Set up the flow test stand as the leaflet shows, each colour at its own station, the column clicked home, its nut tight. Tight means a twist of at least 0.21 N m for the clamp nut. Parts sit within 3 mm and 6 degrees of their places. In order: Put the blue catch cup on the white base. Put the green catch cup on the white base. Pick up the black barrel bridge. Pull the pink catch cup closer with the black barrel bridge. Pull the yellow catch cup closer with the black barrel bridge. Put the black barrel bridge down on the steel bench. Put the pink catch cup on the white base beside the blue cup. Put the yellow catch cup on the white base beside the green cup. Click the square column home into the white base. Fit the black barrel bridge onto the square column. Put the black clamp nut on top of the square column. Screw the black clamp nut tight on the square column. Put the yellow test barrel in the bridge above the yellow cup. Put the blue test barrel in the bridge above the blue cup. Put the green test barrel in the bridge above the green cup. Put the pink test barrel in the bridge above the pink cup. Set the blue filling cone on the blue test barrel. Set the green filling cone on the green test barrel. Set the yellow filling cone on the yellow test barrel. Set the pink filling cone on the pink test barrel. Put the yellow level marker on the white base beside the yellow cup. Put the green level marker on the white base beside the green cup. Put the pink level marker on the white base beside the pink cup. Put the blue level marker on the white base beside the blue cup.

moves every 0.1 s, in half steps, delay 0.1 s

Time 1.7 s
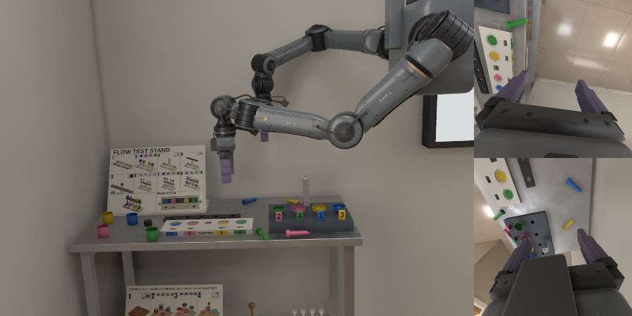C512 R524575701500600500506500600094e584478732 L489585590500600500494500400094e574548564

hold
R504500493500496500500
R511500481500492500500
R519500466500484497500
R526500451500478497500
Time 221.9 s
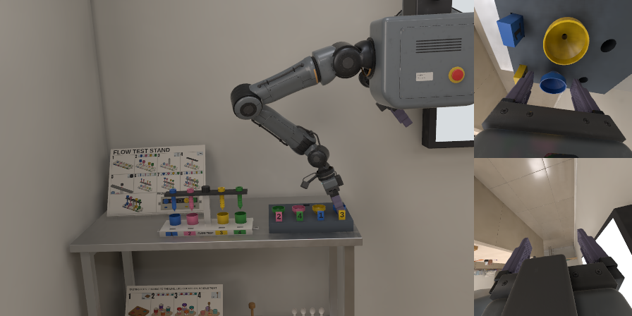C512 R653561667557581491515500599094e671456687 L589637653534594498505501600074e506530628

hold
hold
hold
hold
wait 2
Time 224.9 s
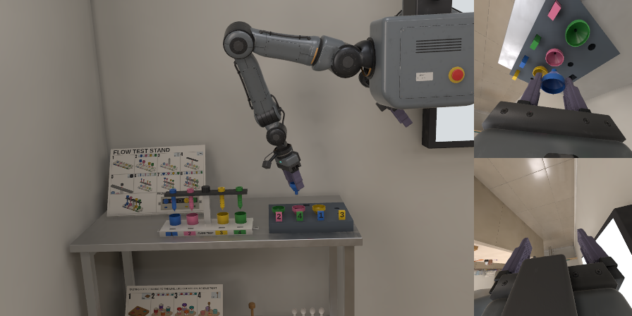C512 R653561667557581491515500599094e671456687 L547612655531594515456501590044e503481619

L395470505500464500500e517450477
L397470507500466500500
L395472505500466500500
L395474505500464500500
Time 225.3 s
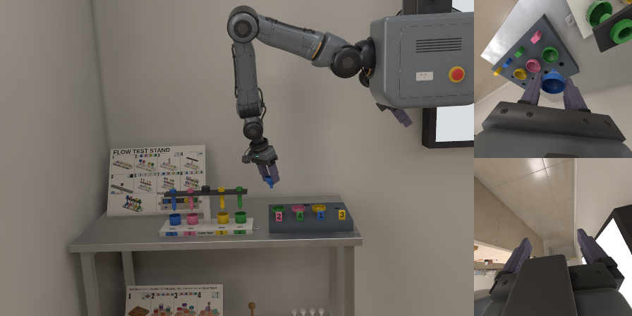C512 R653561667557581491515500599094e671456687 L521605656526594523431501573044e508468614

L395476505502464501500
L393480506502464501500
L393486506500464500500
L393490506500464500500
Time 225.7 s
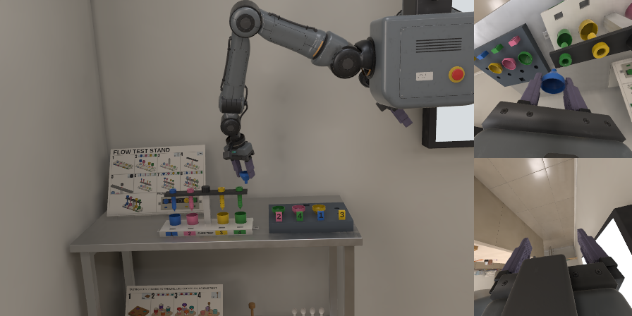C512 R653561667557581491515500599094e671456687 L497600658518594530414501551044e509466611

L393494506500464500500
L394496504499464502500
L394496504499464502500
L391498504499464502500
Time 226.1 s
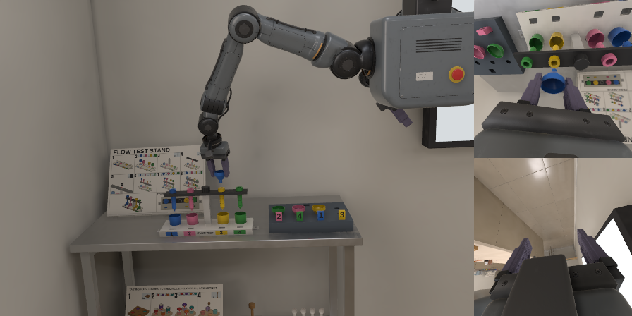C512 R653561667557581491515500599094e671456687 L474599658510594533403501526044e507471610

L391502504502464501500
L392506503502462501500
L394508504499464502500
L398510502499466502500
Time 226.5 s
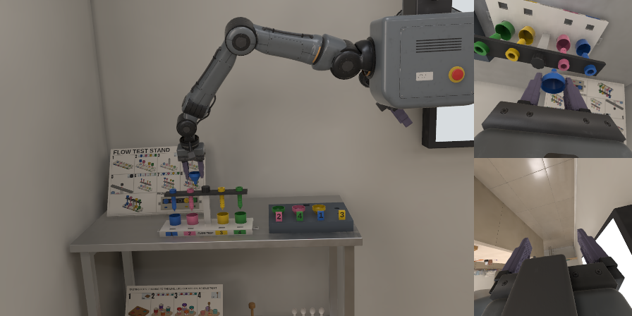C512 R653561667557581491515500599094e671456687 L450600659500594534400501498044e504482612

L407510505500468503500
L431510501499476502500
L456506502500484500500
L479504500
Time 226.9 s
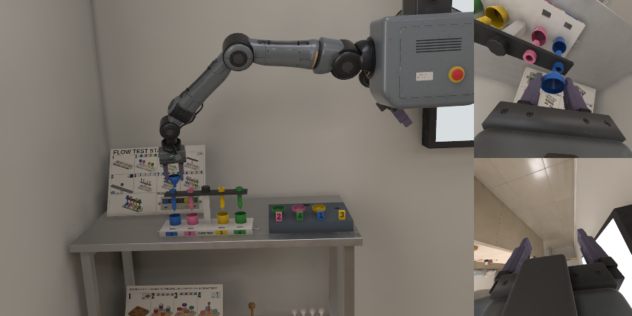C512 R653561667557581491515500599094e671456687 L435602660494594534402501481044e502490615

hold
hold
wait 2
L502504504
L502508507500500503500
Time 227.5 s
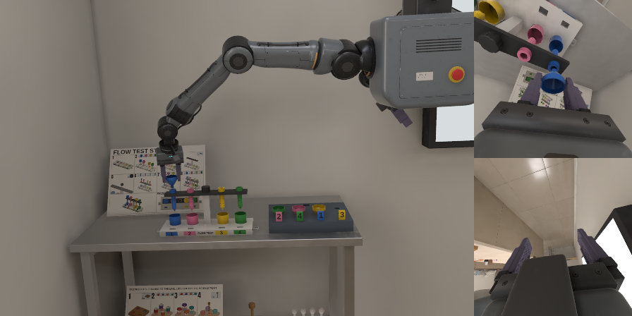C512 R653561667557581491515500599094e671456687 L433602660493594534402501479044e501492616

L502510504
L500510500
L500510500
L500508500
